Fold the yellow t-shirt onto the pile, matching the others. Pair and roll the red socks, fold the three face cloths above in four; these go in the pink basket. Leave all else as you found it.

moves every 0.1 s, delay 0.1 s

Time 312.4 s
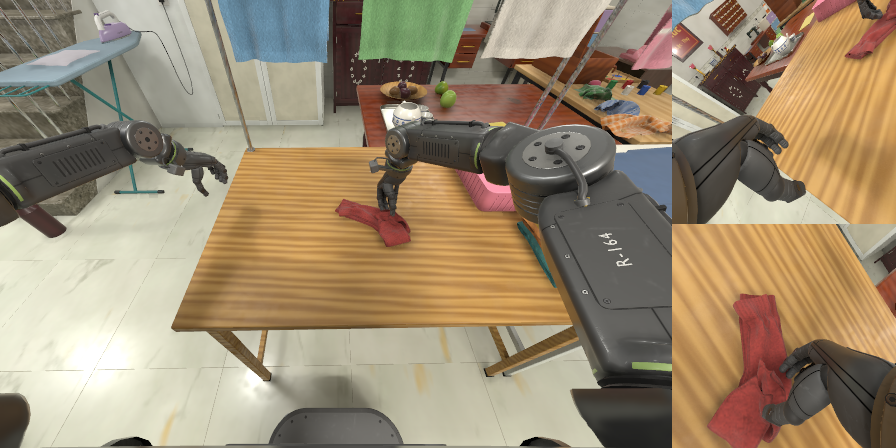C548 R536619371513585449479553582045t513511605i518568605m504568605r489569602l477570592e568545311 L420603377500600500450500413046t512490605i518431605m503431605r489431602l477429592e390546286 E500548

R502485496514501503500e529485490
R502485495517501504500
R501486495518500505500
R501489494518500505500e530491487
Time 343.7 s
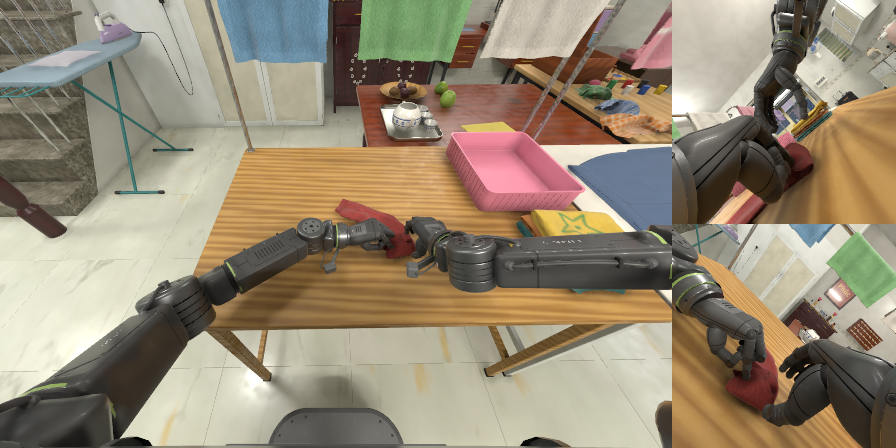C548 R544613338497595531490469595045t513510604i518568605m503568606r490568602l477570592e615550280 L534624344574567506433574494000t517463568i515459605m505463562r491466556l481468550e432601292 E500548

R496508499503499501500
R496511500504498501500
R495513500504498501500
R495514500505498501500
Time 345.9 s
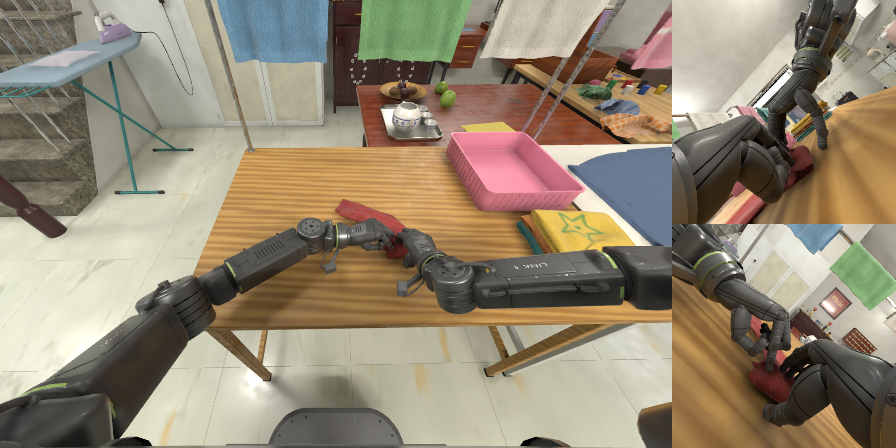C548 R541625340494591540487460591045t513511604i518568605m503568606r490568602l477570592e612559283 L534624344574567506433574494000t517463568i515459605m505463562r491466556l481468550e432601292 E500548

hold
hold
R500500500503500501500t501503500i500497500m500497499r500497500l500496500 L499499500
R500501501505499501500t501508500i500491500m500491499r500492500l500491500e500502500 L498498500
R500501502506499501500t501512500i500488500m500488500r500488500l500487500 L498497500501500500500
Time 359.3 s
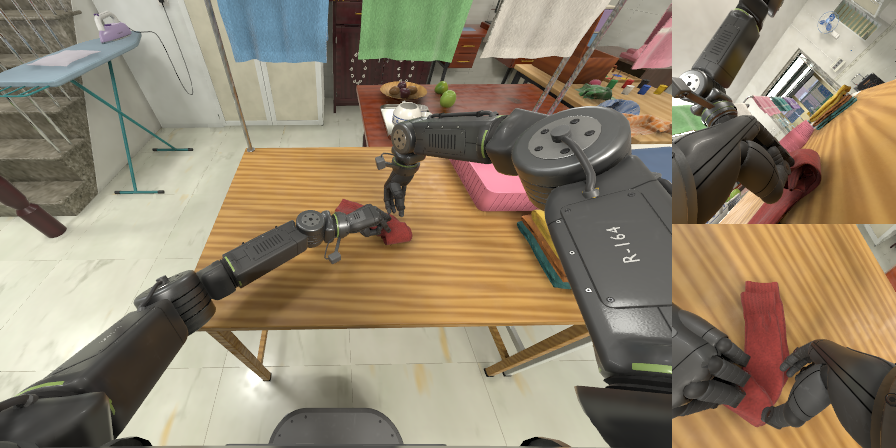C548 R539616367515580441480560577050t513508604i518571605m503571606r489571602l477573592e567540310 L533620354572567519435574484000t517463568i515459605m505463562r491466556l481468550e432599294 E500548

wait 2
R502496498503500501500
R503493498506500501500
R505488497511500502500e525486491
R505485495515500503500e534484487
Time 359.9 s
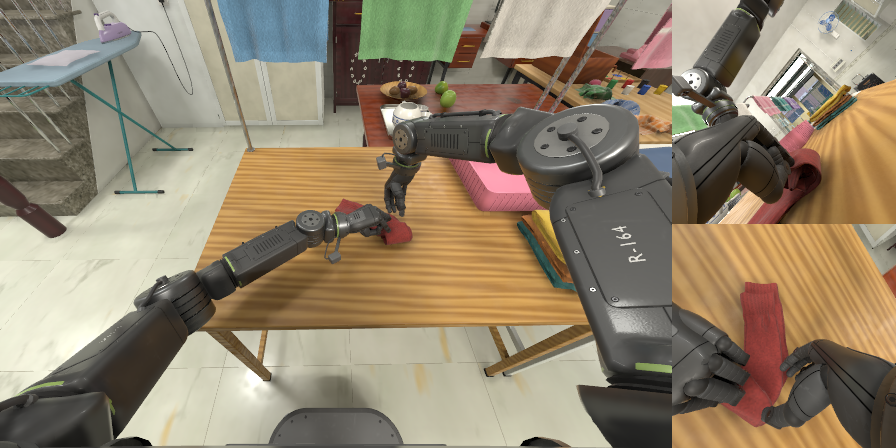C548 R540615367514581443480559579050t513508604i518571605m503571606r489571602l477573592e569539310 L533620354572567519435574484000t517463568i515459605m505463562r491466556l481468550e433599294 E500548

R506484494518500505500e541486484
R505485493519500505500e540487482
R505488491519500505500e539491481
R504490490519500505500e537495481
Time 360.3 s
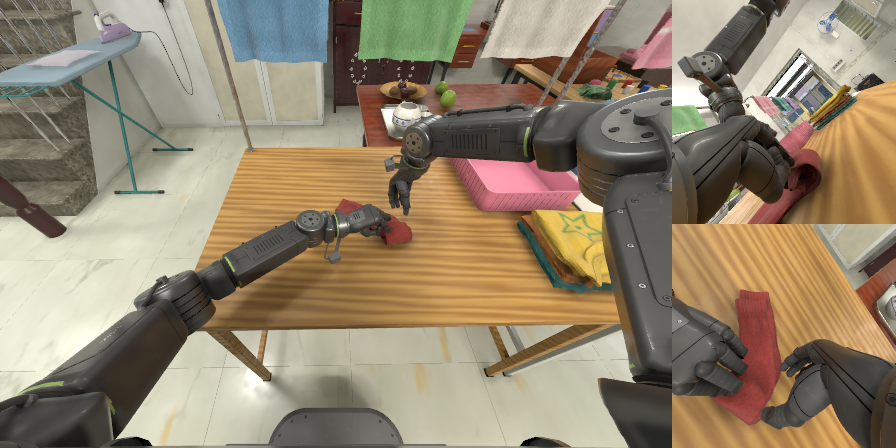C548 R542611366511590458478544587050t513508604i518571605m503571606r489571602l477573592e580533305 L533620354572567519435574484000t517463568i515459605m505463562r491466556l481468550e432599294 E500548

R504492488519500505500e537499480
R503494486519500506500e537504479
R503495483520500506500e537508478
R502496481520499505500e537513477
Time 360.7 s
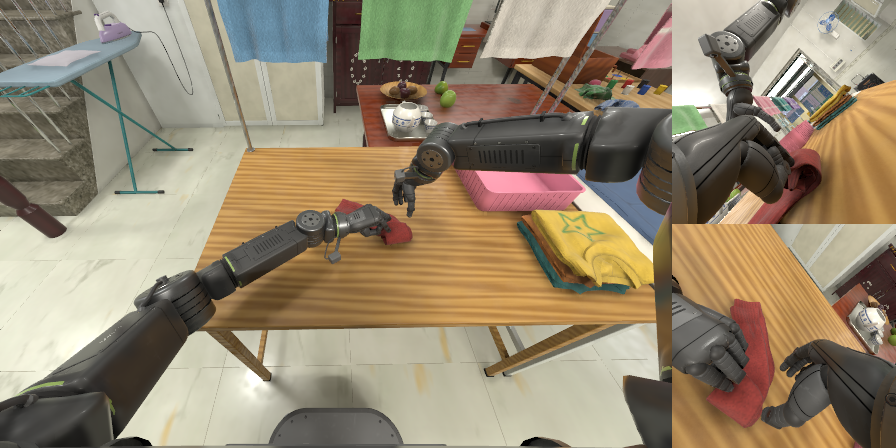C548 R543609364506597477477524594050t513508604i518571605m503571606r489571602l477573592e592532299 L533620354572567519435574484000t517463568i515459605m505463562r491466556l481468550e432599294 E500548

R502497480519499505500e535517477
R502498480519499505500e533521477
R502499480519499505500e530521477
R502501480519498505500e529522476
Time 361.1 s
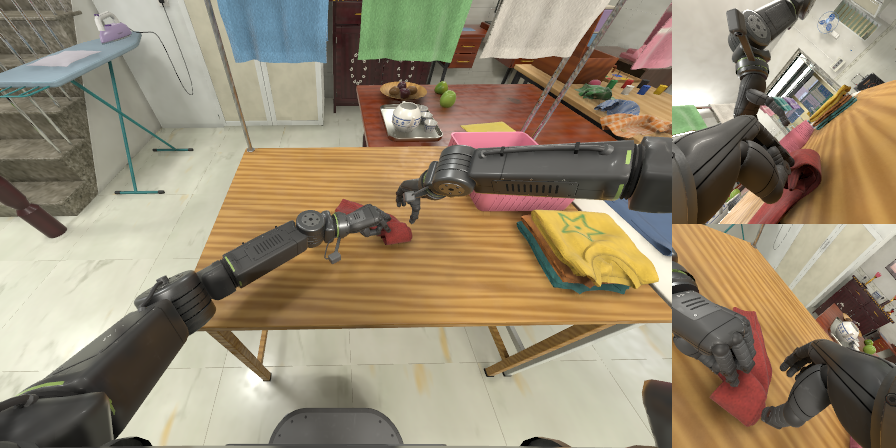C548 R544608359501600498475503597050t513508604i518571605m503571606r489571602l477573592e603536291 L533620354572567519435574484000t517463568i515459605m505463562r491466556l481468550e432599294 E500548

R502502479519498506500e526524476
R502504479519498506500
R501504481517498505500
R500504484513498504500
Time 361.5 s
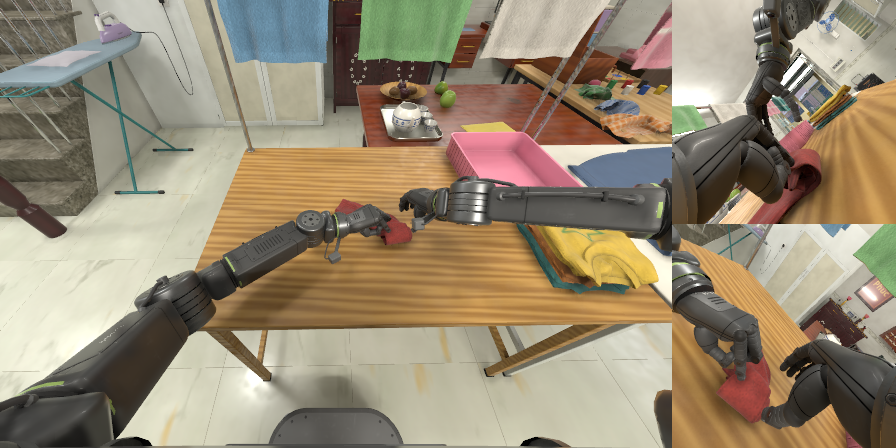C548 R545609354495598518474482595050t513508604i518571605m503571606r489571602l477573592e612543284 L533620354572567519435574484000t517463568i515459605m505463562r491466556l481468550e432599294 E500548

R500502489509498502500
hold
hold
hold
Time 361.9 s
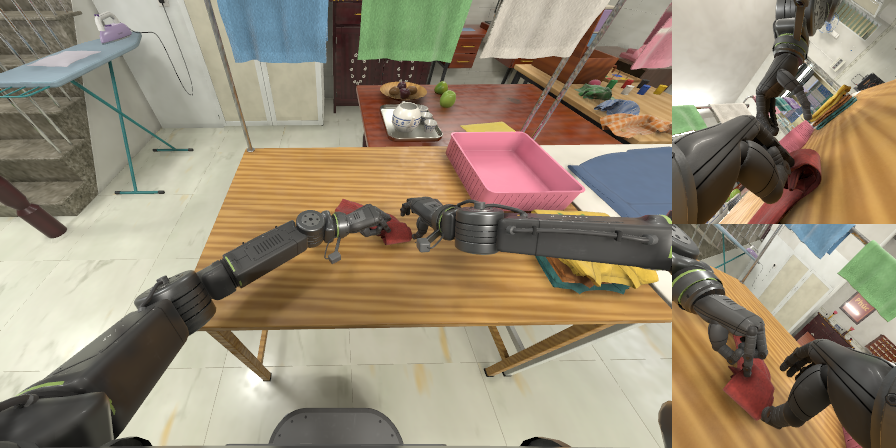C548 R545610350491595529473470591050t513508604i518571605m503571606r489571602l477573592e615549279 L533620354572567519435574484000t517463568i515459605m505463562r491466556l481468550e432599294 E500548

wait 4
R498499500
hold
hold
R499500500
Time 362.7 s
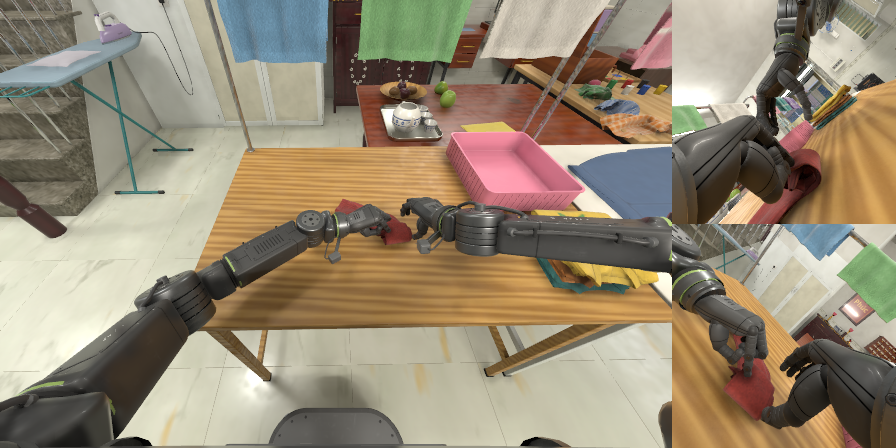C548 R545610350491595530473469591050t513508604i518571605m503571606r489571602l477573592e616549279 L533620354572567519435574484000t517463568i515459605m505463562r491466556l481468550e432599294 E500548

hold
hold
hold
R499502498502501501500
R498504496504502501500
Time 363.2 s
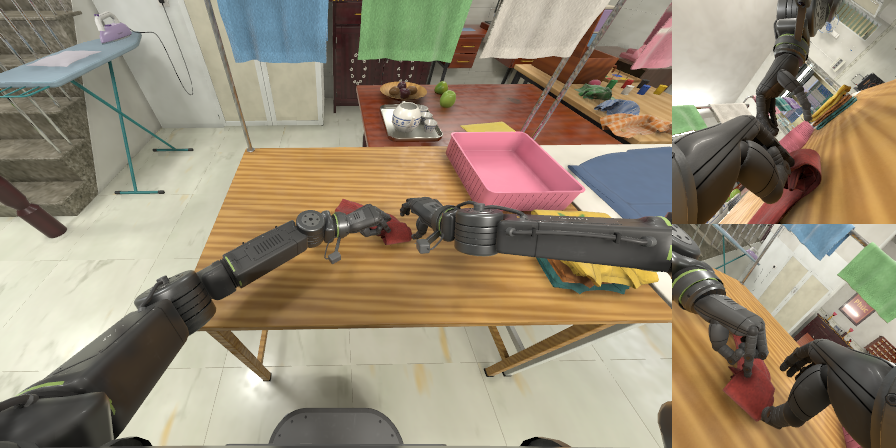C548 R544610350491595530473469591050t513508604i518571605m503571606r489571602l477573592e615549279 L533620354572567519435574484000t517463568i515459605m505463562r491466556l481468550e432599294 E500548

R497509495508503502500
R496512494511503503500
R496515494512503503500
R496516494513503504500
